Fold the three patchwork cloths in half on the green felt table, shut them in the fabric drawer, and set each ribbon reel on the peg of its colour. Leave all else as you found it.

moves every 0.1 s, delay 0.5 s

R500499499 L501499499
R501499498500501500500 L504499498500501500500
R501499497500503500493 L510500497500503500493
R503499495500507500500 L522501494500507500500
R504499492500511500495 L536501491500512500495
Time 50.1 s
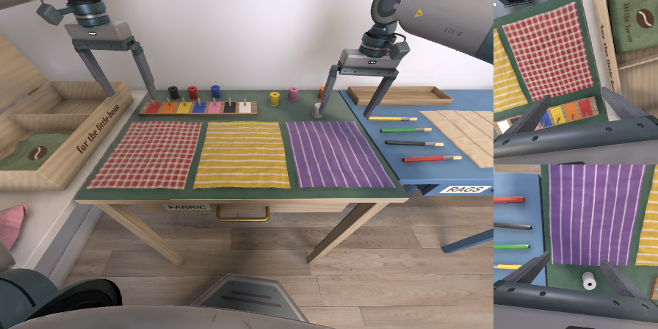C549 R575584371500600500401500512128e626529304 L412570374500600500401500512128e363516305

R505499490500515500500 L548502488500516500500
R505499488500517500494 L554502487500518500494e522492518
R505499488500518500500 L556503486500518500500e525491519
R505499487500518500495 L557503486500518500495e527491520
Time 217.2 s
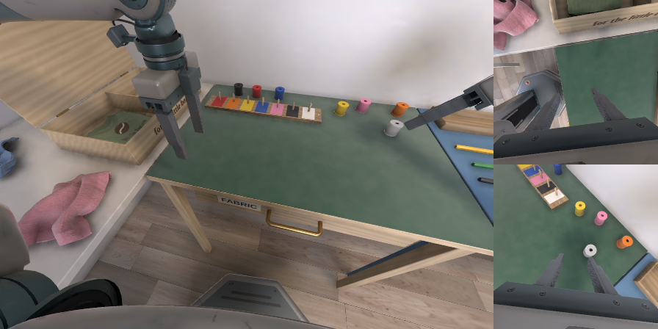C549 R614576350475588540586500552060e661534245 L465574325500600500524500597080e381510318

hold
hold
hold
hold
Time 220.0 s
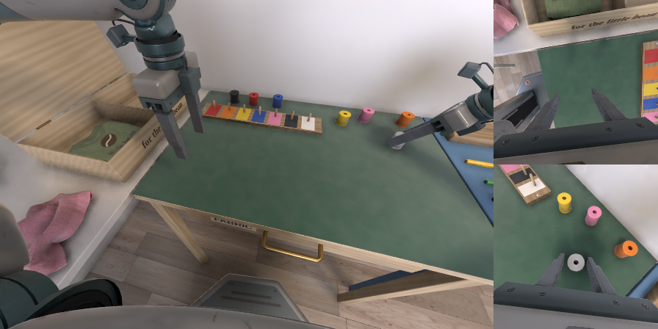C549 R614595353475588541586500552051e662540246 L465573326500600500524500597080e381510319

R499498499500500500496
R499499499
R499499499500500500496
hold
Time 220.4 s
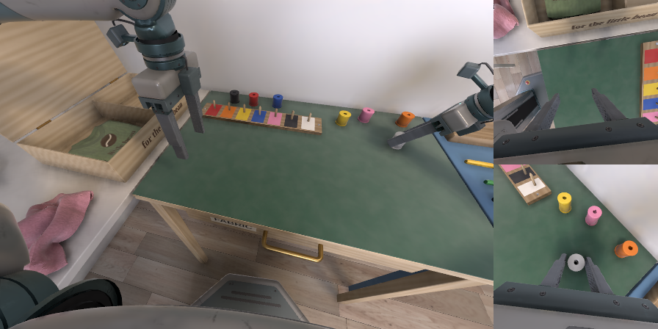C549 R614595353476588540586500552044e662540247 L465573326500600500524500597080e381510319

R499499499500500500496
hold
hold
hold
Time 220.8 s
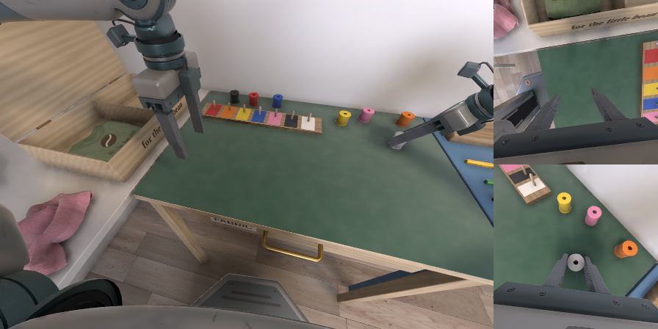C549 R614595353475588540586500552037e662540247 L465573326500600500524500597080e381510319

hold
R499493499
R499485499
R499470500e498489503
R498459500e496483506
R491452503
R481454507
R467466513
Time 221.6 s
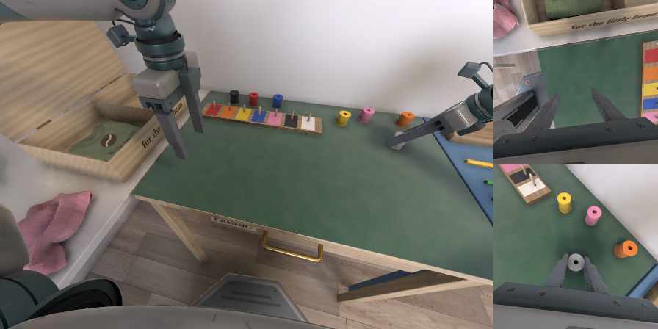C549 R614594353475588540586500552037e662540247 L465573325500600500524500597080e381510319

R457481518
R450492521
R448497522
R448498521e480482540
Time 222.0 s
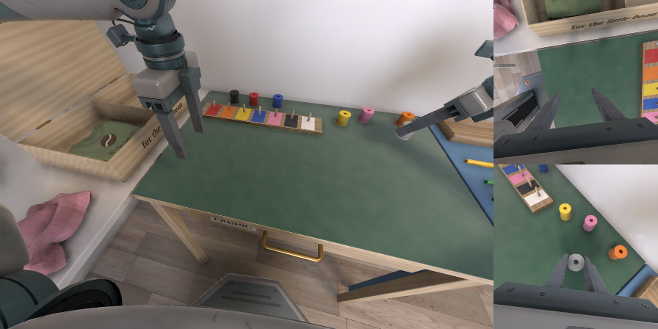C549 R612581353475588540586500552037e661534249 L465573326500600500524500597080e381510319

R448499521e478482540
R448499521
R448499521
R448499521
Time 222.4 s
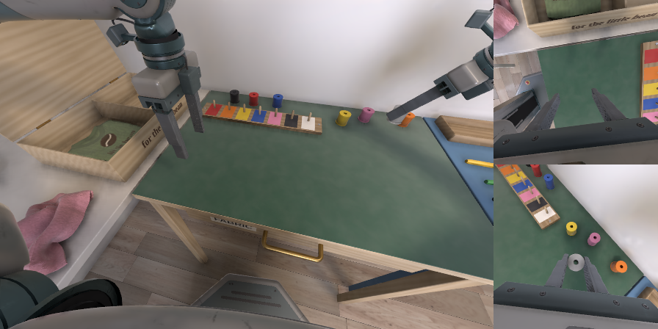C549 R599575359476588540586500552037e656528261 L465573326500600500524500597080e381510319

R448499521
R448499522e467487540
R448499522e465487539
R452503520e466490536
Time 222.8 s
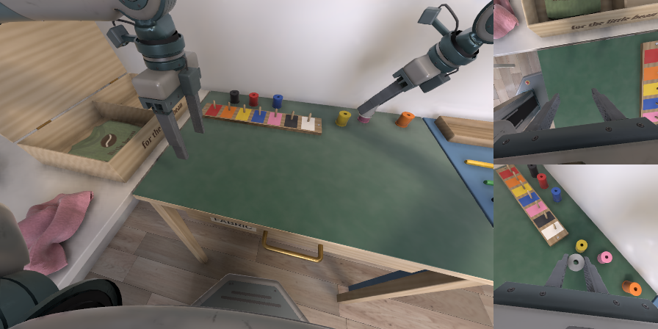C549 R581575367476588540586500552037e648522274 L465574325500600500524500597080e381510319

R458509517
R472514510
R486515505
R496511500
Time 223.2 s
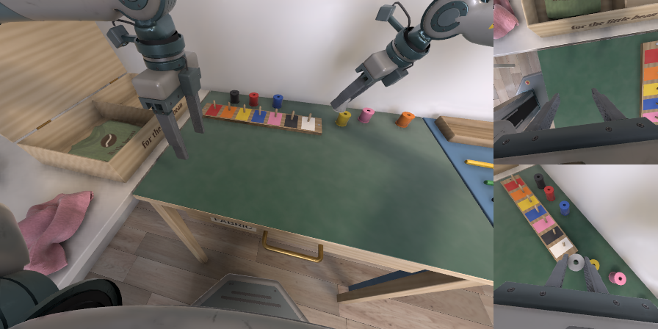C549 R564575374476588540586500552037e638518287 L465574325500600500524500597080e381510319

hold
hold
hold
hold
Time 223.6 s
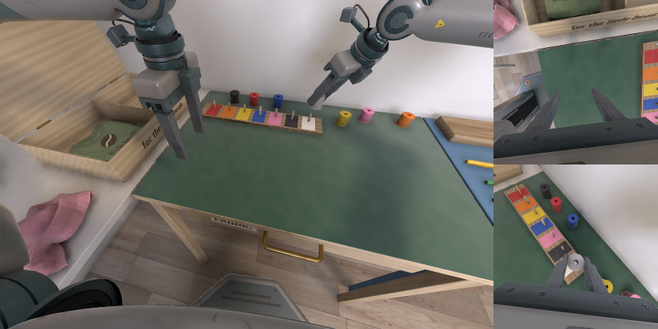C549 R551578380476588540586500552037e630517295 L465574325500600500524500597080e381510318

hold
hold
R502499499
hold
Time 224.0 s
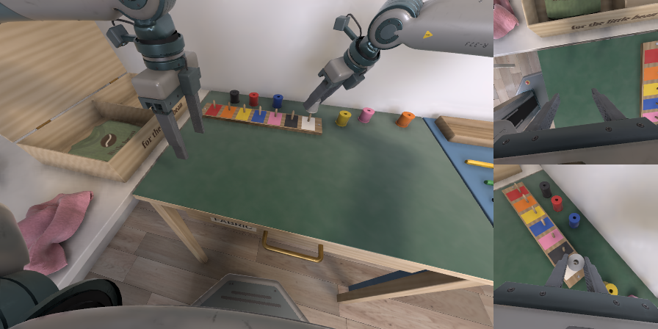C549 R551581380475588540586500552037e630518296 L465573325500600500524500597080e381510318

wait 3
R500502499
R500505499
R500508499
R500509499
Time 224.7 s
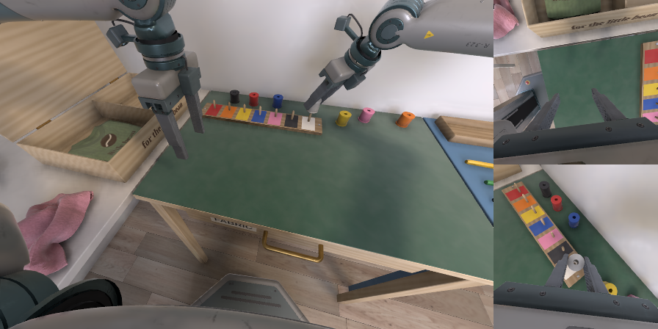C549 R551581380475588540586500552037e631518295 L465573325500600500524500597080e381510318

R499509499
R499509499
R499510499
R500510499
R500511499
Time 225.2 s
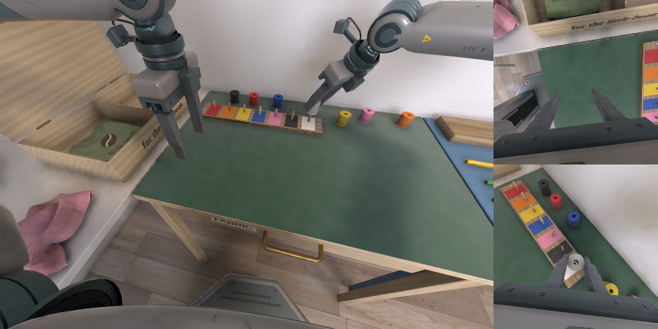C549 R551583380476588540586500552037e631519296 L465573325500600500524500597080e381510318

R500510499
R500510499
R500508499
R500506499
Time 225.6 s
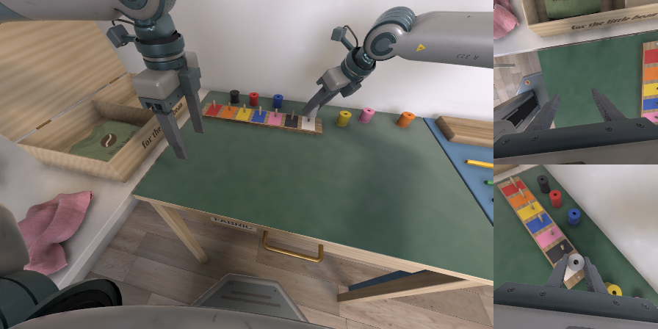C549 R551587380475588540586500552037e631521296 L465573325500600500524500597080e381510318

R500504499
hold
hold
hold
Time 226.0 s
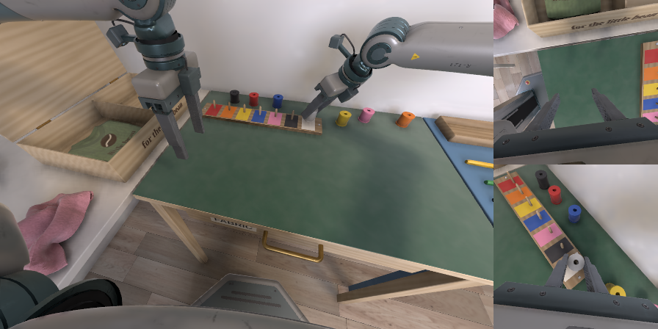C549 R551591380475588540586500552037e631523297 L465573325500600500524500597080e381510318

R500499499500500499513
hold
hold
hold
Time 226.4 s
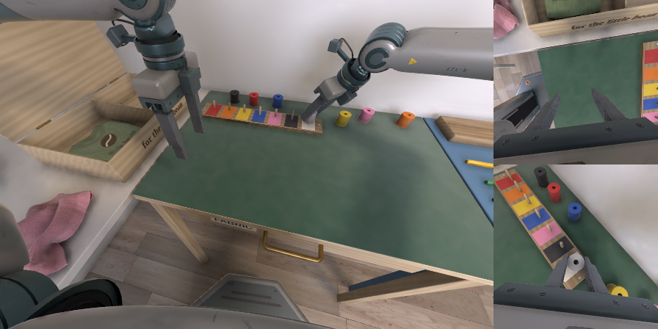C549 R551592380475588540586500552037e632524297 L465573325500600500524500597080e381510318

hold
hold
R500492499
R500484499e498492499
R500468500e496484497
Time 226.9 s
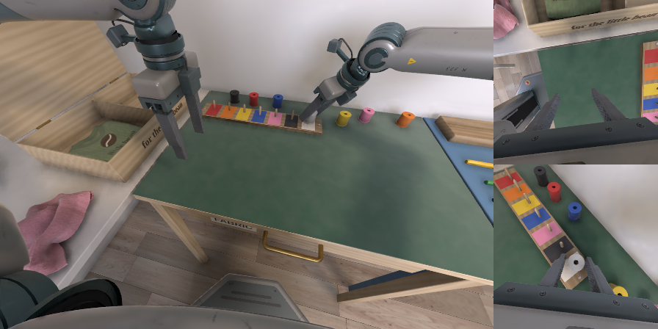C549 R551592380476588540586500552050e631523297 L465573325500600500524500597080e381510318

R503458499e497480494
R517460499
R535472498500500500503
R551486499
R559495499
R561499499
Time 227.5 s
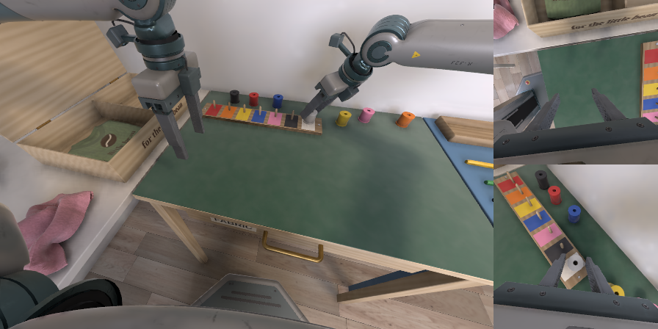C549 R551584380476588540586500552050e631519296 L465573325500600500524500597080e381510318

R562500499e524513474
R562500499e521512476
R562499499500500500503e519510476
R561499498
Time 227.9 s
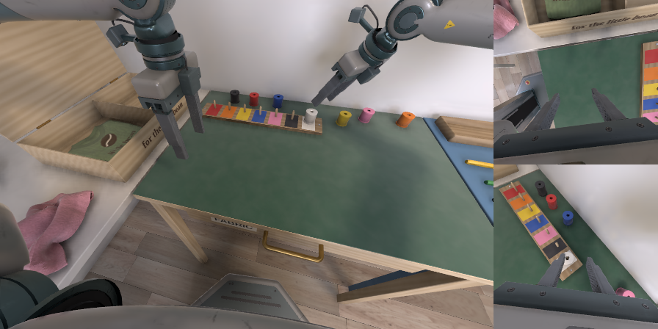C549 R563577380476588540586500552053e638519289 L465573325500600500524500597080e381510319

R560500498
R560500499
R561500499
R561499499
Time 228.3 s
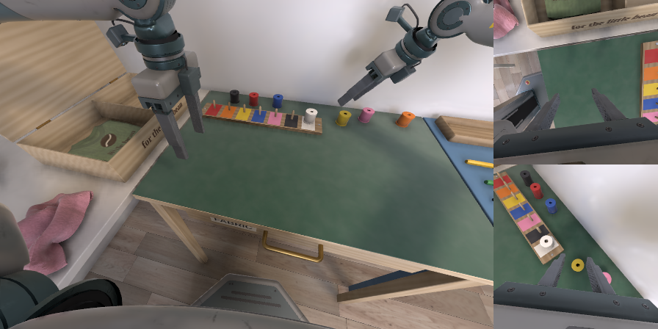C549 R584577380476588540586500552055e646524279 L465573325500600500524500597080e381510318

R561500498
R560503499e506508491
R556509499e504507495
R542524499
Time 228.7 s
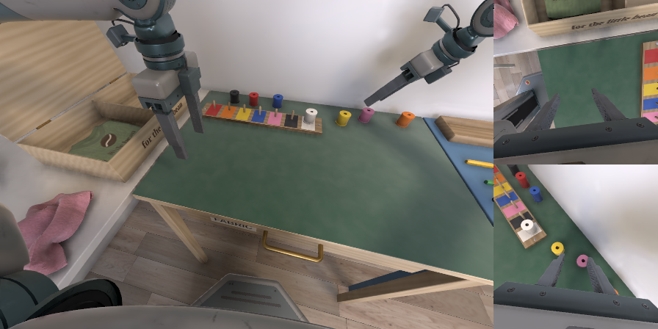C549 R607577380475588540585500552056e651528273 L465573325500600500524500597080e381510319

R526537499
R511538499
R503529500
R500519499
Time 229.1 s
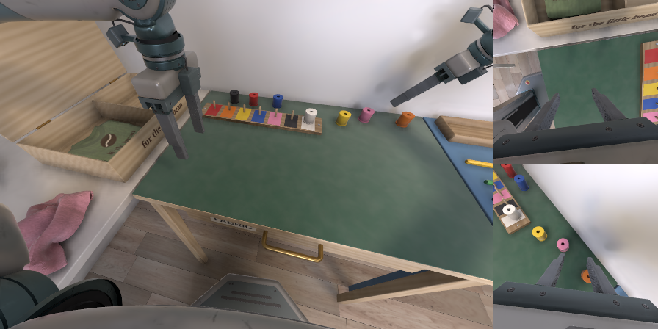C549 R627578380475588540585501552056e653531269 L465573325500600500524500597080e381510319

R499514499
R499510499
R499506499
hold
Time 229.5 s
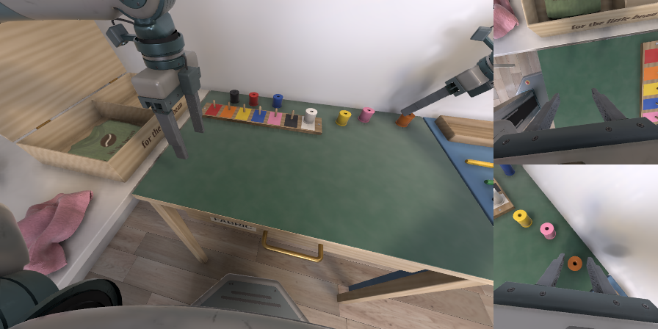C549 R634589380475588540585500552056e655536268 L465573325500600500524500597080e381510318

R499500499
hold
R499499499500500500496
hold
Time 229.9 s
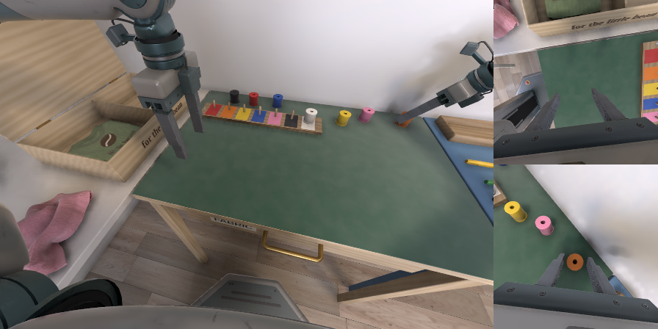C549 R634594380476588540586500552056e655538267 L465573325500600500524500597080e381510319

R499498499500500500496
hold
R499498500500500500496
hold
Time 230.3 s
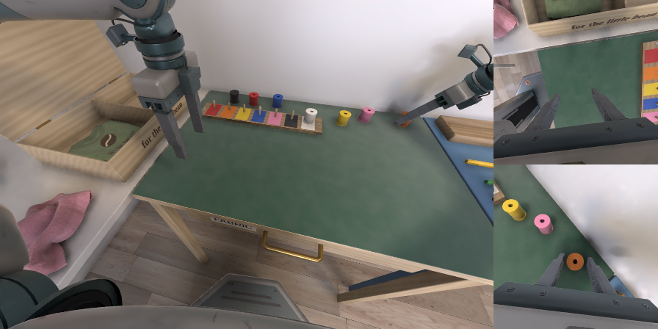C549 R634595380476588540586500552052e655538267 L465573325500600500524500597080e381510319

R499499500500500500496
R499499499
R499499499500500500496
hold
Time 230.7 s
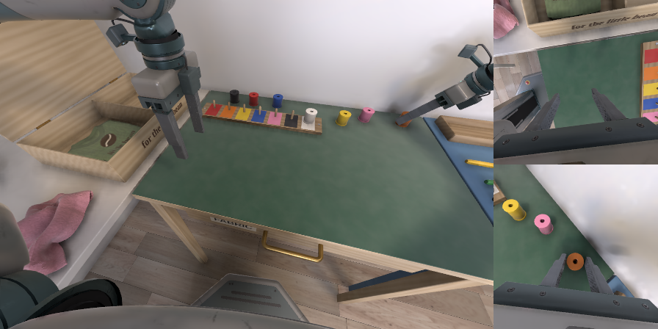C549 R634595380476588540586500552044e655538267 L465573325500600500524500597080e381510319

R499498499500500500496
hold
hold
hold
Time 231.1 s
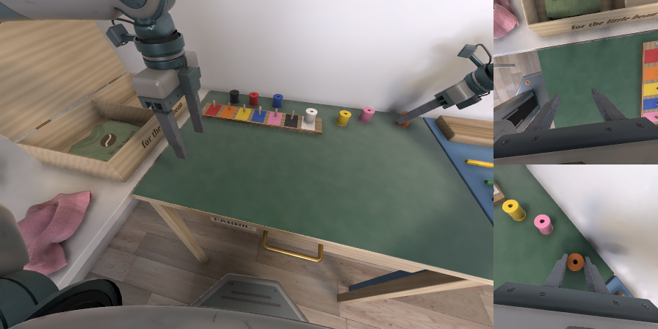C549 R634595380475588540586501552036e655538267 L465573325500600500524500597080e381510319

hold
hold
hold
R498498499
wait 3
R499493499
R499484499
R499469499
R497456499500499499500
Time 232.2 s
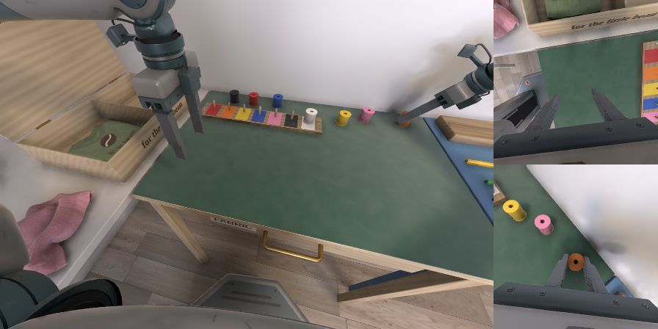C549 R634595380475588540586500552036e655538267 L465573325500600500524500597080e381510319

R490449500500497499500e492478509
R480451501500496499500e491479509
R464465503500496500500e490482513
R451481505500496500500e490488514
R442494506500496500500e489491516
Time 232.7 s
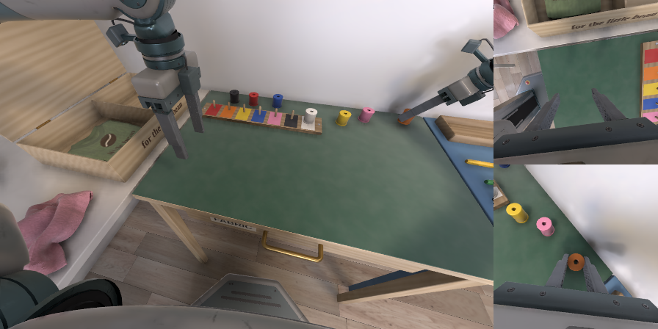C549 R634587380475588540585500552036e654535268 L465573325500600500524500597080e381510319

R440498506500496500500
R439499506500496501500
R438498505500496501500
R438499506500496501500
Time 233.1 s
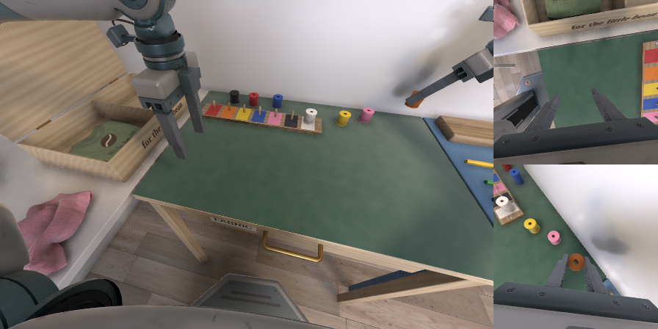C549 R627575380474588539583500555036e652529271 L465573325500600500524500597080e381510319

R439499506500496500500
R440499506500496500500e480490525
R440498505501497500500
R439498505501497500500
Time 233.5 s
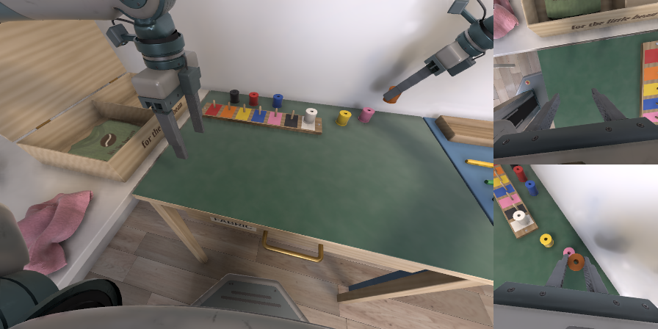C549 R604574383472588538581500559036e648526277 L465573325500600500524500597080e381510319

R439498505500497500500
R439499506500496501500
R440499506500496501500e471492529
R440499506501496501500e469490528
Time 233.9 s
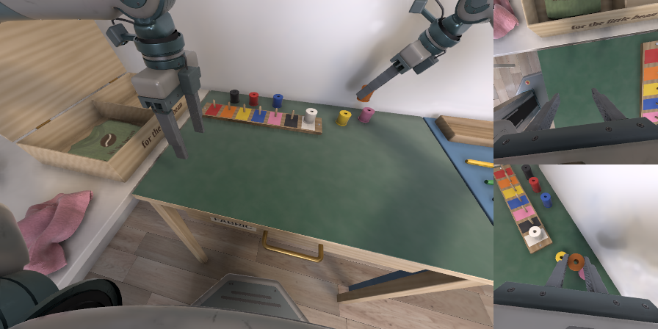C549 R587574385471589536578500562036e641523285 L465573325500600500524500597080e381510318

R440498506501496500500e467491528
R440498505500496500500e465494529
R439499506500496500500e463495529
R440499506500497500500
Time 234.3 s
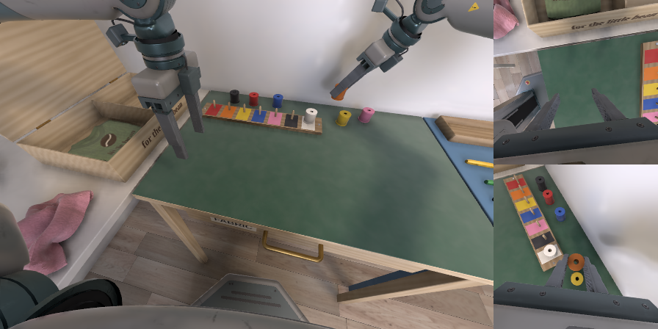C549 R564574387469589535575500566036e633521294 L465573325500600500524500597080e381510318

R440499506501497500500
R441499505501497500500
R441498505501496501500
R440499505500496501500
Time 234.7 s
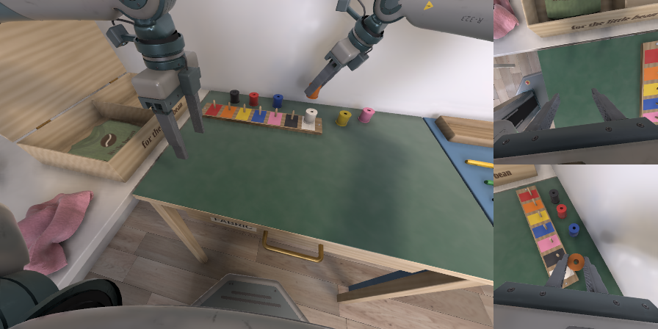C549 R546574389468588534573500569036e622517303 L465573325500600500524500597080e381510318

R440499506500496501500
R439499506500496500500e449498521
R440498506501496500500
R441498505501497500500
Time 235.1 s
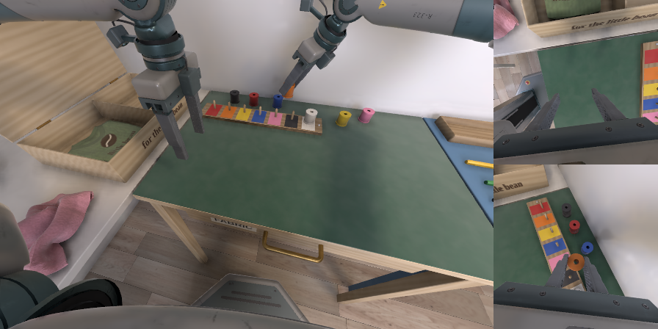C549 R526574392467589533570500571036e608516312 L465574325500600500524500597080e381510318

R443500505501497500500
R447506505501497501500
R453511504501497501500
R469516502
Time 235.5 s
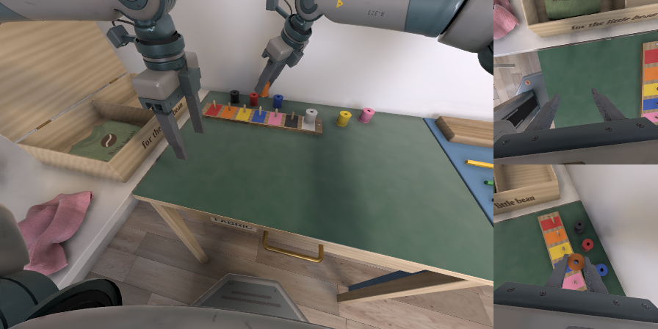C549 R505574394465589531566500575036e592515319 L465574325500600500524500597080e381510318

R485516500
R497511500500500500500
R501505499
hold
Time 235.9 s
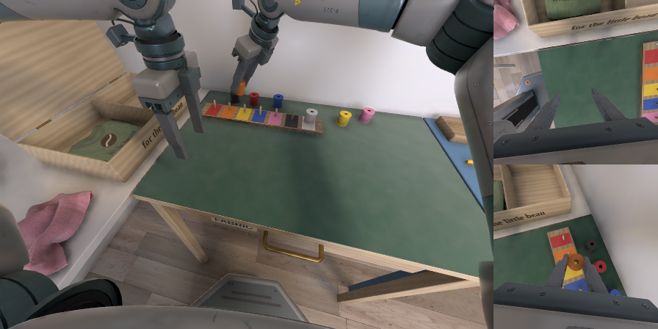C549 R486575396464588530564500577036e576517324 L466573325500600500524500597080e382510318

hold
hold
hold
hold
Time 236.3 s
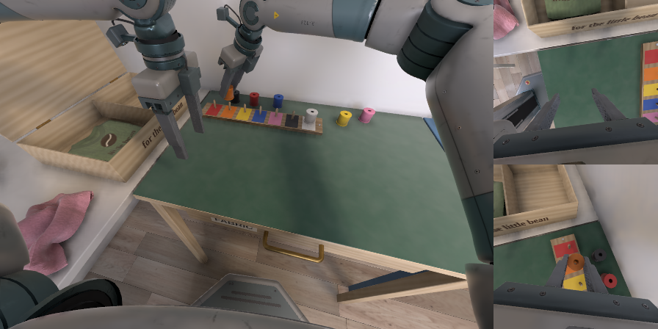C549 R480580397463588530563500578036e573519325 L466573325500600500524500597080e382510318

hold
R502499499
R503499499
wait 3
R500501499
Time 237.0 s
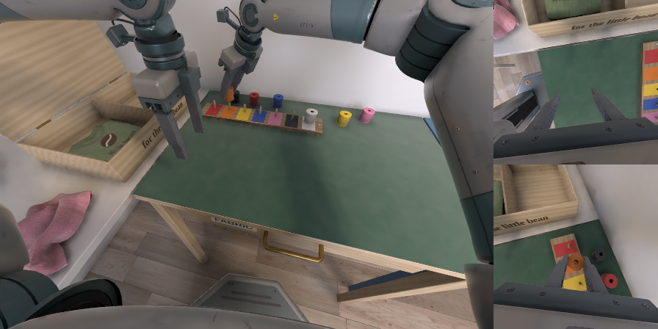C549 R480581397464588529563500578036e573519325 L466573325500600500524500597080e382510318

R500504499
R500507499
R500509499
R501509499
R501510499
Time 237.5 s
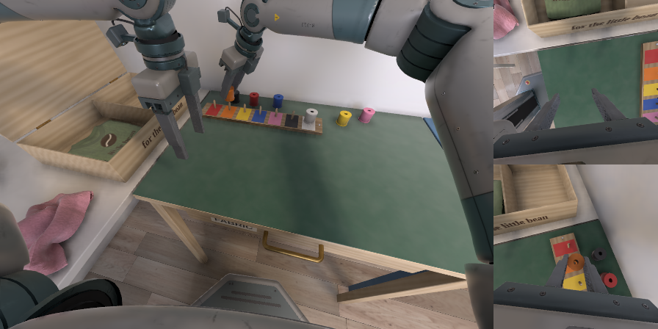C549 R481581397464588529563500578036e573519325 L466573325500600500524500597080e382510318

R501510499
R501511499
R501511499
R501510499
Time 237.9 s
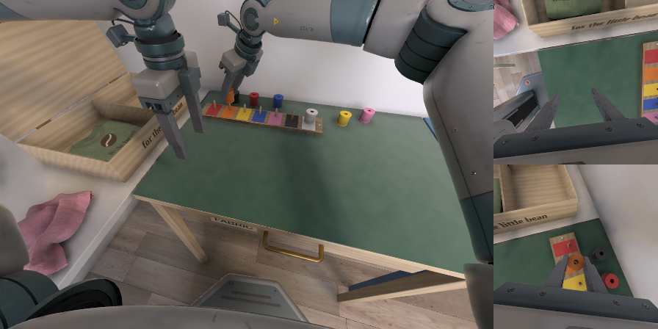C549 R480583397463588529563500578036e573521326 L466573325500600500524500597080e382510318

R501509498
R501507499
R501506499
R501504499
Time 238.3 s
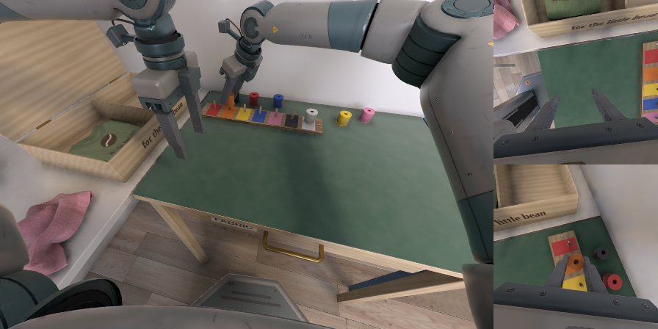C549 R481588397464588529563500578036e574523326 L466573325500600500524500597080e382510318

hold
hold
hold
R500499499500500500514
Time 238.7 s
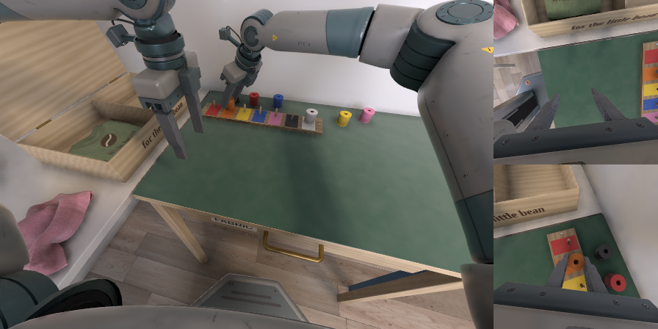C549 R481591397464588529563500578036e574525327 L466573325500600500524500597080e381510318

hold
hold
hold
hold
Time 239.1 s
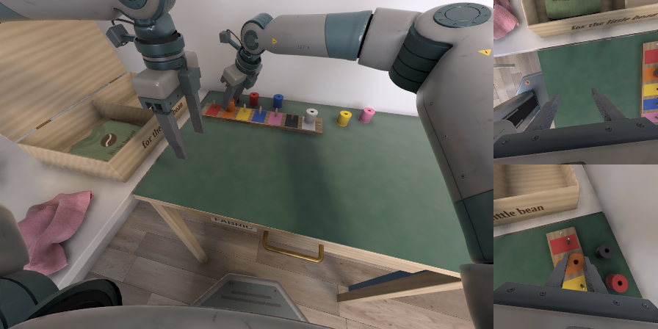C549 R481592397464588529563500578036e574525327 L466573325500600500524500597080e381510318

hold
R501493499
R501485499
R501472499501501500500
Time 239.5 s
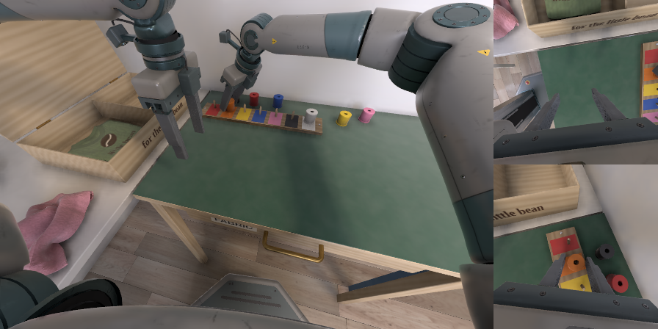C549 R480592397464588529563500578050e574525327 L466573325500600500524500597080e381510318

R502462500500503500503
R504462508500509500500
R506468519500514500500
R508482533500518500500
R510493543500520500505e468501503
R511505545500519500500e466509505
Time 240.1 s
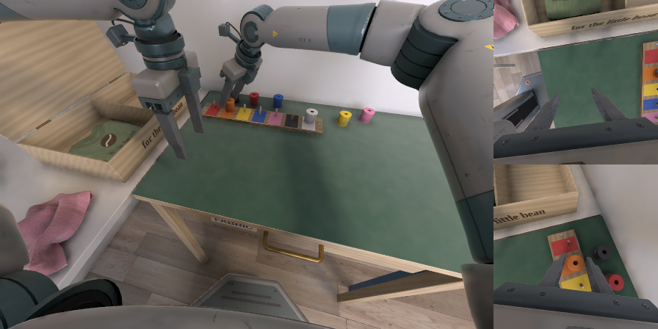C549 R481585397464588530564500577054e573521326 L466573325500600500524500597080e381510318

R511515540501517500500
R508527527501511500500
R505536514
R503535505
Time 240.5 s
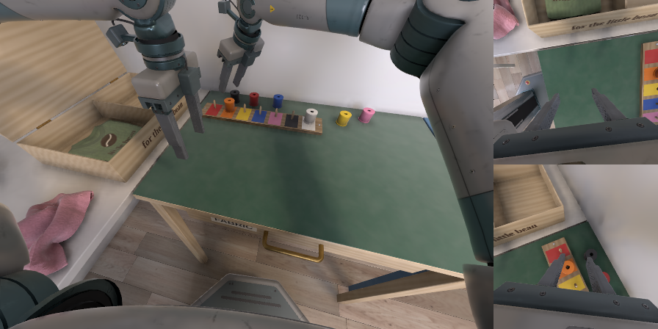C549 R483577406470589535576500564058e567518325 L466573325500600500524500597080e382510318

R501527500
R500518499501500500500
R500513498
R501510499
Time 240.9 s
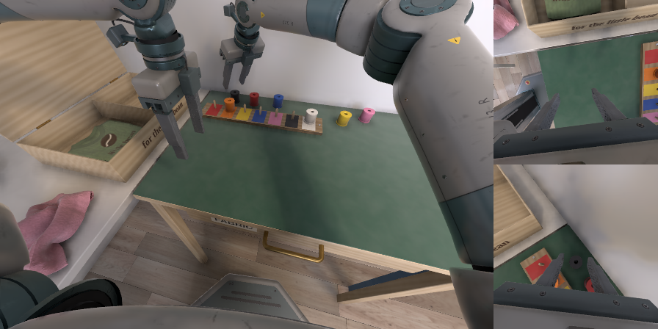C549 R485585417476589539585500552058e559523327 L466573325500600500524500597080e382510318

R501507499
hold
hold
hold
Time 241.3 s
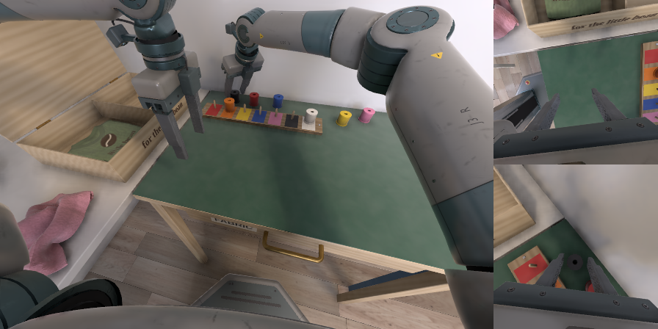C549 R485593418476588540585500552058e560527328 L466573325500600500524500597080e382510318

R501499499500500500496
hold
R501499499500500500496
hold
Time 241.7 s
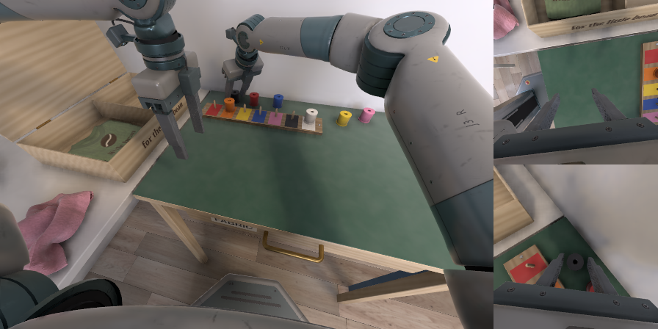C549 R485595418476588540585500552058e560528328 L466573325500600500524500597080e382510318

R501498498500500500496
hold
R501498499500500500496
R501499499
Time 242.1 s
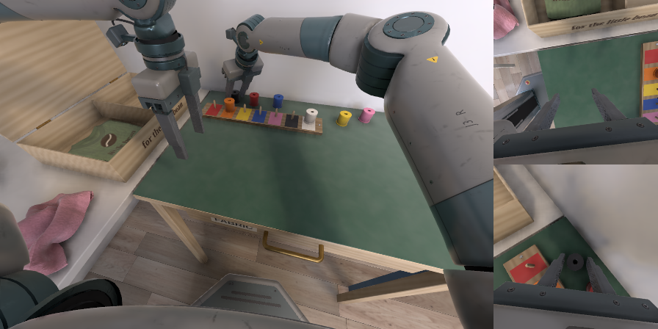C549 R485595418476588540585500552050e560528329 L466573325500600500524500597080e382510318

R501499499500500500496
hold
R501499499501500500496
hold
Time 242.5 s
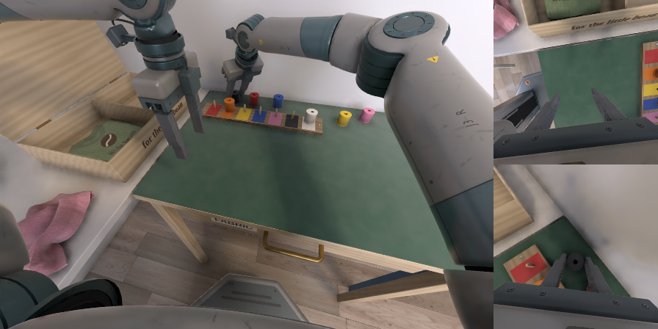C549 R485595418476588540585500552042e560528329 L466573325500600500524500597080e382510318

R501499499500500500496
hold
hold
hold
